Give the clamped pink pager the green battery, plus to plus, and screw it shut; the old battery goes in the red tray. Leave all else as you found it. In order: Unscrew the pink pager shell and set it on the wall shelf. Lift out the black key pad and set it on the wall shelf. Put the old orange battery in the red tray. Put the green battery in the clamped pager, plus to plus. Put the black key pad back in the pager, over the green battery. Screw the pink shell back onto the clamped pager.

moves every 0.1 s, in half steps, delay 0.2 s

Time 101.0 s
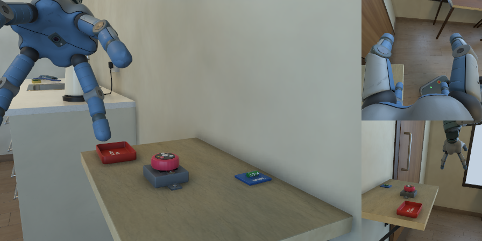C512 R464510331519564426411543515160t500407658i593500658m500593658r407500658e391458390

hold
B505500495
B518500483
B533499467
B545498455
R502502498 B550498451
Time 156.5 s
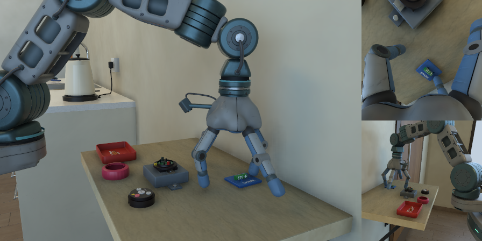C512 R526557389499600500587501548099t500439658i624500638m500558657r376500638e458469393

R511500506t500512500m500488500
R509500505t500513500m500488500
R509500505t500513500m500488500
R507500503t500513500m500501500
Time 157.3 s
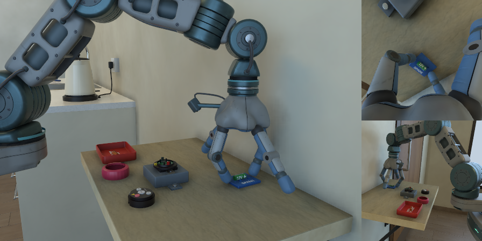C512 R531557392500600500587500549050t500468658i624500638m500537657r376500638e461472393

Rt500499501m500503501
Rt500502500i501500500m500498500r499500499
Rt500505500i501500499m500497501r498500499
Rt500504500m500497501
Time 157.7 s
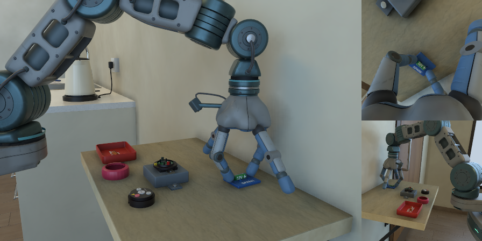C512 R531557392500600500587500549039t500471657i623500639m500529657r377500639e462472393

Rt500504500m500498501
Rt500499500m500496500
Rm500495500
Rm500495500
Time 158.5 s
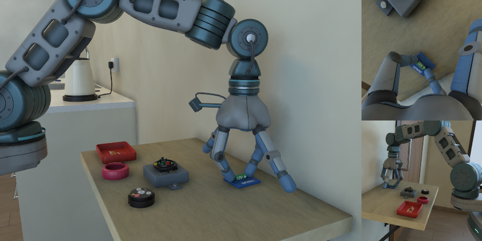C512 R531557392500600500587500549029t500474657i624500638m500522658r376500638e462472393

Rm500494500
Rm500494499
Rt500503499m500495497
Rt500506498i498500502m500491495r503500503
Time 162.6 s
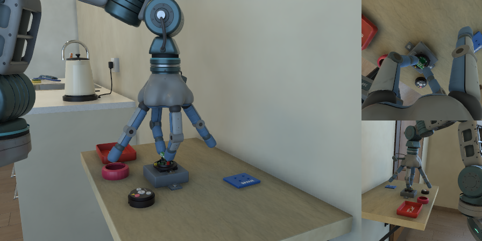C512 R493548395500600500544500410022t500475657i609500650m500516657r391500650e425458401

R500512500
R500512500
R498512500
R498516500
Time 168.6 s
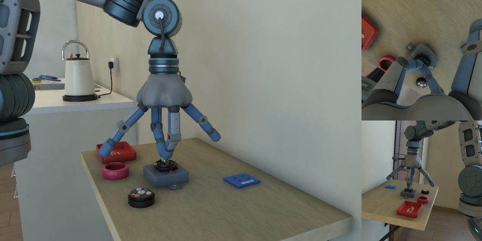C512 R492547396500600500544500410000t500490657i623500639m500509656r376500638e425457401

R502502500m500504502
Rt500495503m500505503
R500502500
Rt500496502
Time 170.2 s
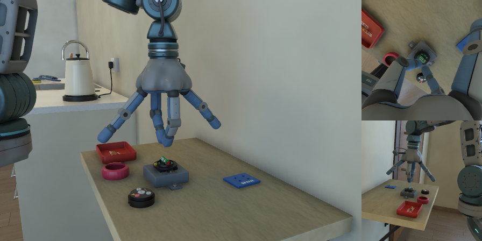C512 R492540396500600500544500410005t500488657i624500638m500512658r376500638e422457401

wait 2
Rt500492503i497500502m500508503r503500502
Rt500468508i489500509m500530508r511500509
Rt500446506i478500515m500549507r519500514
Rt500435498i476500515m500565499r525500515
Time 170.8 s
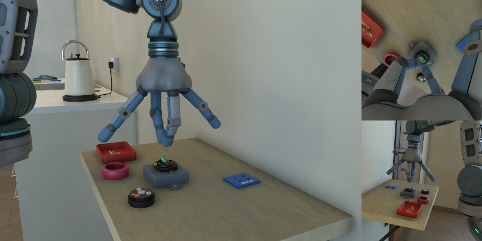C512 R492540396500600500544500410013t500484659i622500639m500516659r378500640e422457401

Rt500455495i479500512m500549496r521500512
Rt500472493m500534493
Rt500487496m500519494
Rm500511496
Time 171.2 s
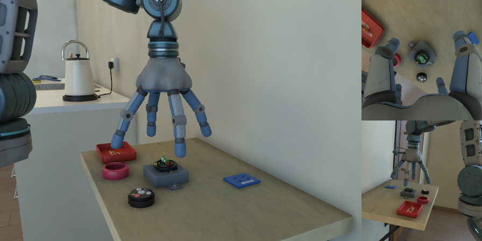C512 R492540396500600500544500410143t500417661i597500656m500579662r403500656e422457401

Rt500500499i496500500m500502498r505500500
R499498494498494500500t500511499i488500500m500490499r513500500
R496496484498486500500i488500500
R493496477500470500500t500510499i489500499m500489499r510500499
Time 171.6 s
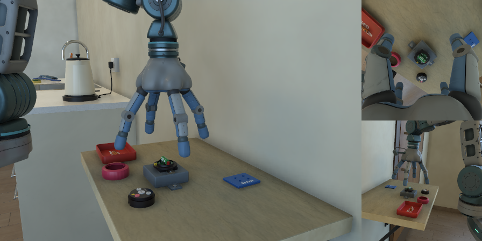C512 R492540395500600500544500410160t500409658i592500658m500591658r409500658e422457401

R489498469500454500500t500511500i489500500m500489500r510500500
R489500467500444500500t500512500i489500500m500488500r511500500
R489502467500440500500t500512500i488500500m500488500r511500500
R489504467500440500500t500512500i488500500m500489500r511500500
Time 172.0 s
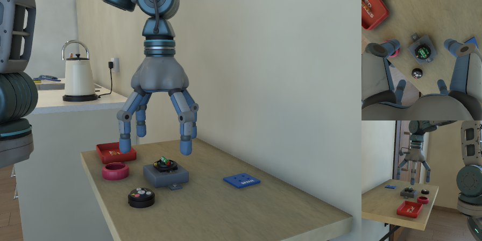C512 R490539390501600500566499425132t500425657i577500658m500576658r423500658e421456400

R489506467498440500500t500512500i488500500m500488500r511500500
R489508469498440500500t500512500i488500500m500488500r511500500
R490510471500438500500t500512500i488500500m500488500r511500500
R490512471500438502500t500512500i488500500m500488500r511500500
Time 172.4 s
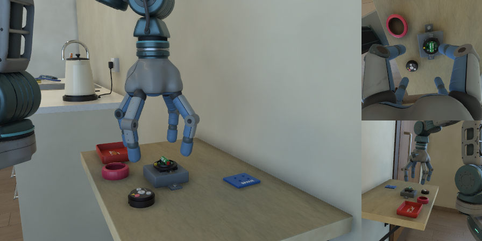C512 R488540384501600500589499455107t500438657i564500658m500564658r434500658e420455399

R492514471498440502500t500512500i488500500m500488500r512500500
R492516471498440500500t500505500i488500500m500489500r512500500
R490516471500440500500t500504500i495500500m500495500r506500500
R490518473500440500500t500502500i495500500m500496500r506500500
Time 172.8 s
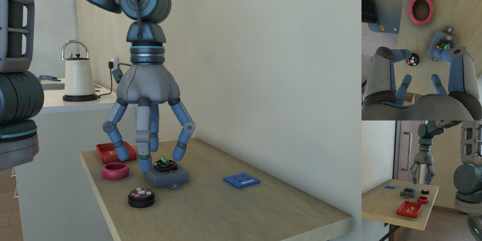C512 R486543377500600500600500503075t500455658i549500658m500548658r449500658e420455397

R492520475500444500500t500503499i496500499m500496499r504500499
R493518479500456500500t500501500i498500500m500498500
R493514483500472500500r502500500
R496508488498486500500r501500500
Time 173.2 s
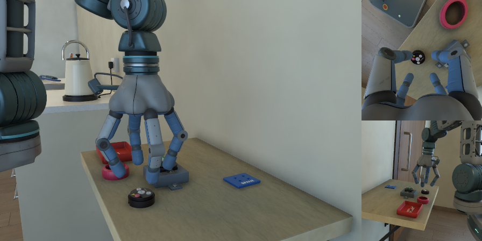C512 R484547372500600500590499543066t500458657i543500657m500543657r456500658e421455395

hold
hold
R498512500
R498526500
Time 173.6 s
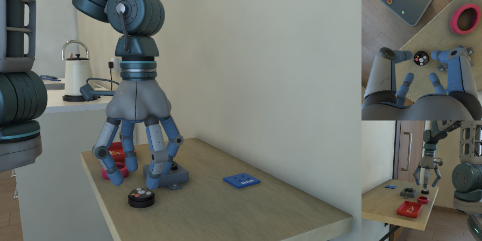C512 R484549370500600500585500552066t500457657i543500658m500543658r457500657e422455394

R498536500
R500538500
R500534500
R500528500
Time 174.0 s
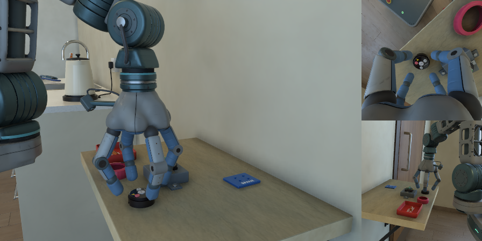C512 R483554370500600500586500552066t500457657i543500658m500543658r457500657e423455394

hold
R498504500
hold
Rt500505500i495500500m500494500r505500500
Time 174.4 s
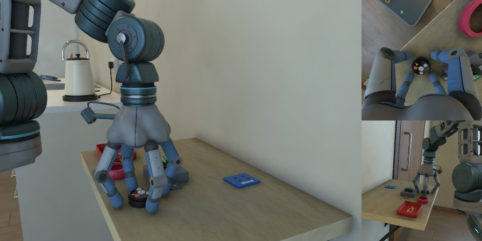C512 R483559370500600500586500552066t500457657i543500658m500543658r457500657e426456393

hold
Rt500505500i495500500m500494500r505500500
Rt500505500i495500500m500494500r505500500
Rt500505500i495500500m500494500r505500500
Rt500505500i495500500m500494500r505500500
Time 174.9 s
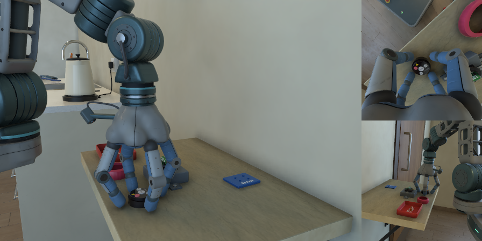C512 R483559370500600500586500552057t500462657i539500658m500538658r462500657e426456393

Rt500505500i495500500m500494500r505500500
Rt500505500i495500500m500494500r505500500
Rt500500499i495500500m500499500r501500500
Rt500499500i495500500r499500500
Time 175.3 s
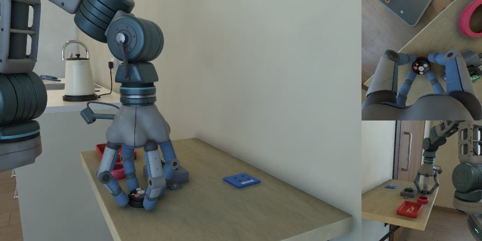C512 R483559370500600500586500552045t500468658i533500658m500532658r467500657e426456393

Rt500504499i496500499m500494498r505500499
Rt500509498i492500497m500488496r512500496
Rt500512496i485500494m500482493r518500494
Rt500512496i484500493m500482493
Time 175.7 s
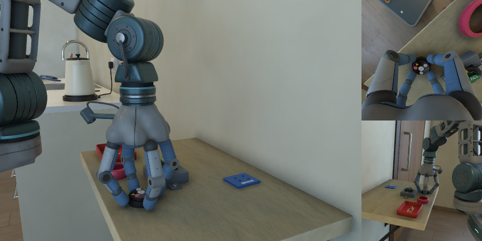C512 R483559370500600500586500552044t500469658i530500658m500531658r467500658e426456393

Rr516500494
Rt500511496
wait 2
R502490500
R502474502
R506454513500502500500
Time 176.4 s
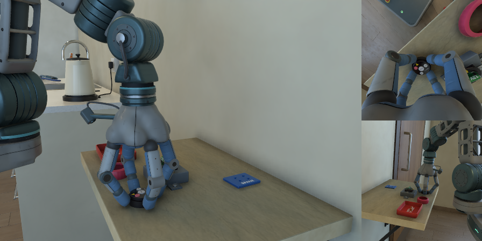C512 R483559370500600500586500552042t500470657i529500657m500530658r469500658e426456393

R508444529
R518444556500502500500
R528452577502502502500
R531470588502504502500
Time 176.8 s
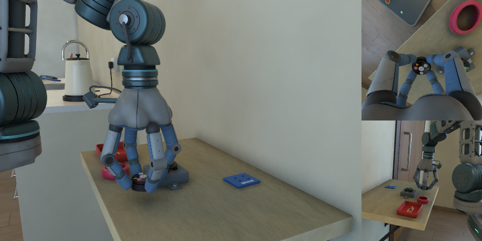C512 R484550373501600500586500551042t500470657i529500657m500530658r469500658e422455395

R531490584
R522510567500502500500
R515522544
R507524521
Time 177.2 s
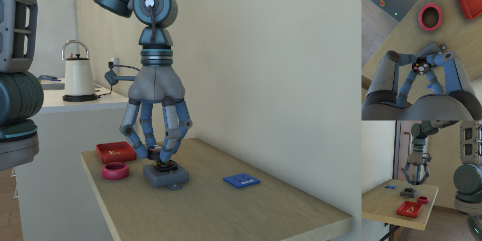C512 R490544390500600500587500549041t500470657i529500657m500530658r469500658e422455398

R503520508
R500512500
Ri486501494m501482493r516501494
hold
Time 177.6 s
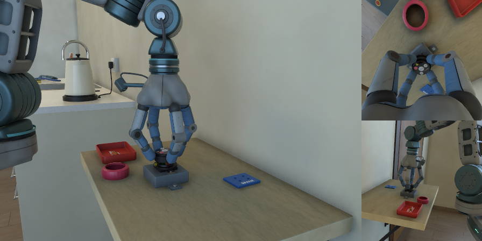C512 R492548396500600500588501548041t500470657i529500657m500530658r469500658e425456400

R500500500
Ri486501494m501483493r516501494
Ri486501494m501483493r516501494e499504506
R502502500i486501494m501483493r516501494
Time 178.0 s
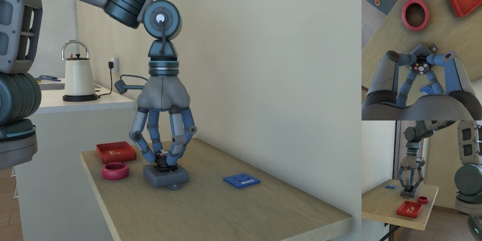C512 R492549396500600500588500548041t500470657i529500657m500530658r469500658e425456400

R500504500i486501494m501482493r516501493
R502506500i486501494m501482493r516501493
R500506500i486501494m501483493r516501493
R500508500i486501494m502483493r516501494
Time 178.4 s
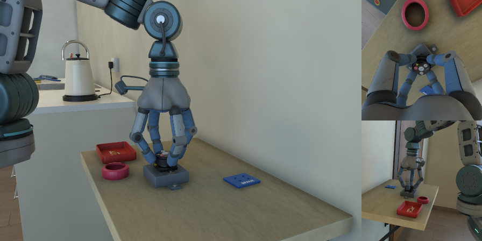C512 R492549396500600500587500548041t500470657i529500657m500530658r469500658e426457400

R500508500i486501494m502483493r516501494
R500510500i486502494m502483493r516502494
R500500500i486502494m502483493r516502494
Ri486502494m502483493r516502494
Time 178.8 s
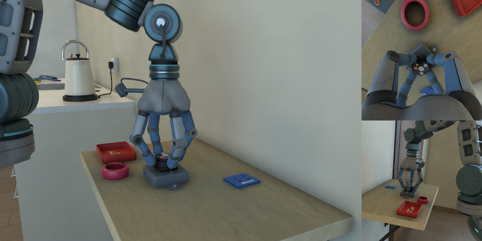C512 R492550396500600500587500548041t500470657i529500657m500530658r469500657e426457400

Ri486502495m502483493r516502494
Ri486502494m502483493r516502494
Ri486502494m502483493r516502494
Ri486502494m502483493r516502494
Rt500508497i490501496m501488495r511501496
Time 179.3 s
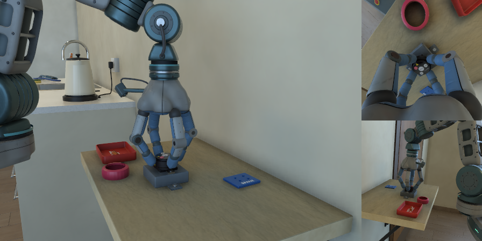C512 R492550396500600500587500548041t500470657i529500657m500530658r469500657e426457400

Rt500502499i497500499m500496499r503500499
Rt500499500i501500500m500501500r499500500
Rt500497500i503500500m500503500r497500500
Rt500495500i505500500m500506500r495500500
Rt500484500i516500500m500516500r484500500
Rt500487500i514500500m500513500r488500500
Rt500492500i510500500r492500500
Ri503500500m500502500
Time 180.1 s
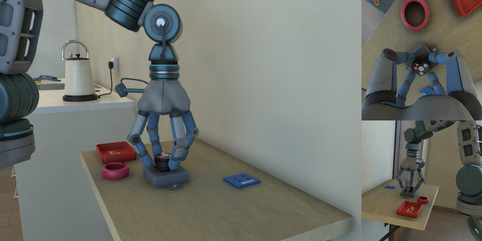C512 R492550396500600500587500548064t500458658i540500658m500541658r458500658e426457400

hold
R500496500t500499500i502500500m500502500r498500500
R500486500
R498472500500496500500r499500500
R492458501500482500500t500499500
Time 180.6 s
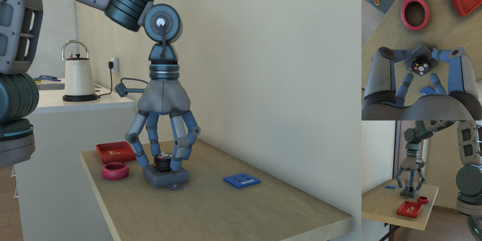C512 R492550396500600500587500548073t500454658i546500657m500546658r454500658e426457400

R482452503500466500500
R464464505500450500500
R451480507500438500500
R443494509500434500500
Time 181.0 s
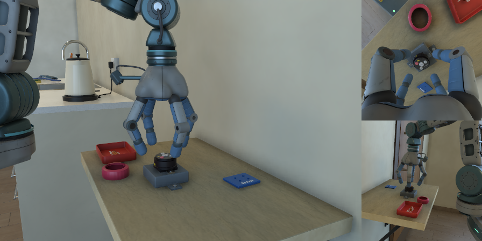C512 R491544396500600500583500556076t500453658i547500657m500548658r453500658e422456401

R443504509500434500500
R443514509500434502500
R445520508498436502500
R449524508498438500500
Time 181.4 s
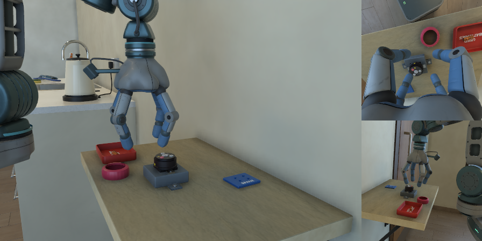C512 R479540398501600500546499589076t500453658i547500657m500548658r453500658e410454402

R454524507500446500500
R464520505500462502500
R476516504500480502500
R488508502500492500500
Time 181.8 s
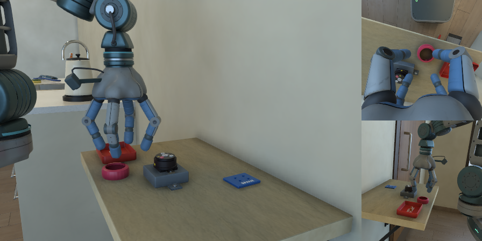C512 R469545399501600500503500600076t500453658i547500657m500548658r453500658e401454403

R496502501
hold
hold
R500508500500490500500
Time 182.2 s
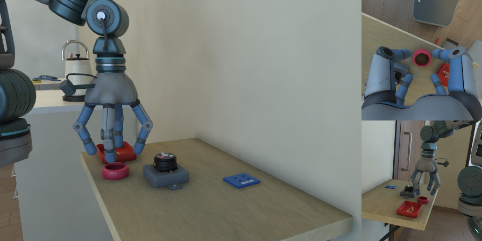C512 R465547400500600500494500600076t500453658i547500657m500548658r453500658e398454403

R498516502500480500500
R498524502498466500500
R498530502498458500500
R500532500500468500500
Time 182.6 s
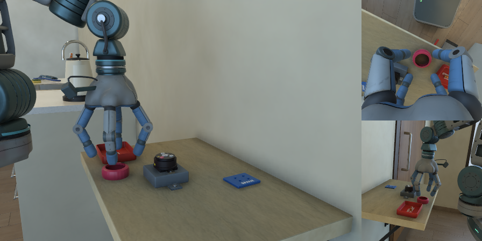C512 R465548400500600500489500599076t500453658i547500657m500548658r453500658e399454403

R502532500500482500500
R500528500500494500500
R498524500t500505500i495500500m500494500r505500500
hold
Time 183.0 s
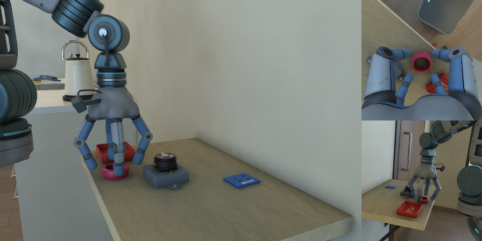C512 R465555400500600500465500594076t500453658i547500657m500548658r453500658e403454402

Rt500505500i495500500m500494500r505500500
R500500500t500506500i495500500m500494500r505500500
Rt500505500i495500500m500494500r505500500
Rt500506500i495500500m500494500r505500500
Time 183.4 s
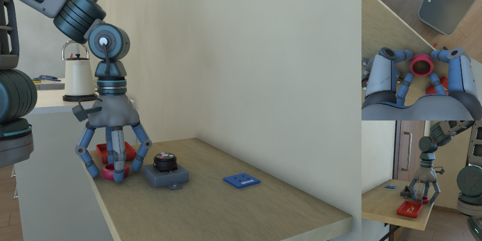C512 R465558400500600500464500593067t500457658i543500657m500543658r457500658e404454402

Rt500506500i495500500m500494500r505500500
Rt500501500i495500500m500498500r505500500
Rt500502500i499500500m500497499r501500500
Rt500509497i488500496m500485495r512500496
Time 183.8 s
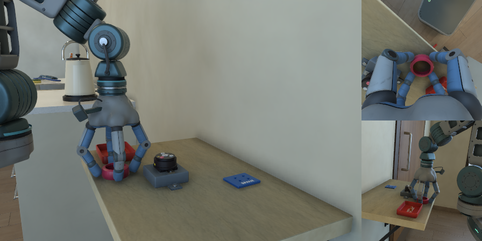C512 R465558400500600500465500594055t500463658i538500658m500537658r463500658e404454402

Rt500517494i477500491m500474490r523500491
Rt500522491i469500486m500467485r531500486
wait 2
R502488498500498500500
R504474497500494500500
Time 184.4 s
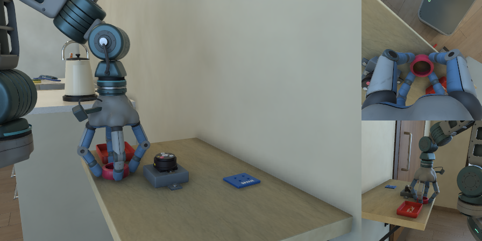C512 R465558400500600500465500594052t500465657i536500657m500536658r465500657e404454402

R512456498500484500500
R524444496500472500500
R551442492500458500500
R575446487500448500500e554500494
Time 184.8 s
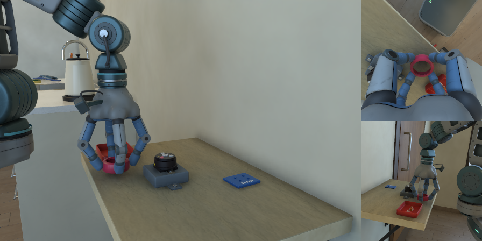C512 R465555400500600500462500592052t500465657i536500657m500536658r465500657e402454402

R589464485500444502500
R589482485500448500500
R577502487500458500500
R559514489500470500500
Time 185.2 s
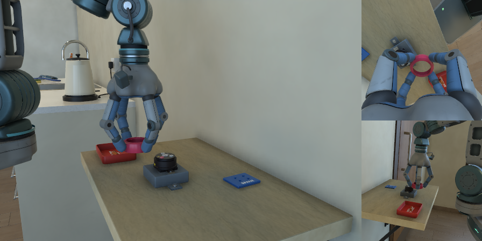C512 R480542398500600500431500572052t500465657i536500657m500536658r465500657e411454401

R532522495502484498500
R512524498502494498500
R502522500
R500522500
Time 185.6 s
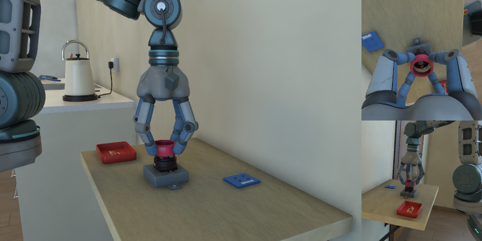C512 R492544396499600499416500555052t500465657i536500657m500536658r465500657e424455398

R500522500
R500518500
hold
hold
